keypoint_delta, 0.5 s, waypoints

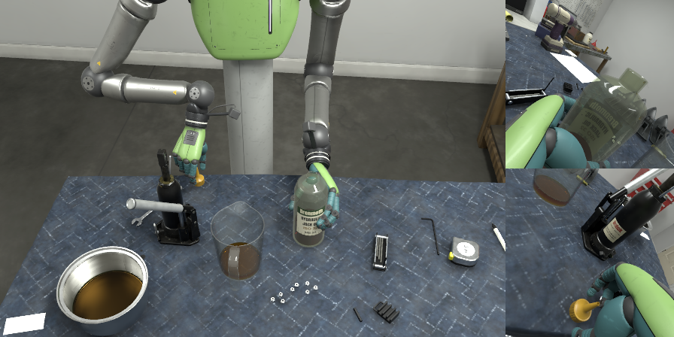R -177 975 1008, -1 100 0, -31 0 -95, 32, tips 15 12 125, 16 75 125, 6 44 74, -10 40 65, -21 39 59. L 104 909 801, -59 36 -72, -76 4 65, 65, tips 18 -9 124, 20 -91 126, 4 -88 125, -12 -92 121, -28 -91 109. Camera 1006, -2 69 73, 100 2 0

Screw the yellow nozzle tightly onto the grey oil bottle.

R499514500503499503500499495t500500500i499505500m501500501r500500500l500500501 L500501500510501491488502510t498462492i500512501m500514498r500505501l500502501
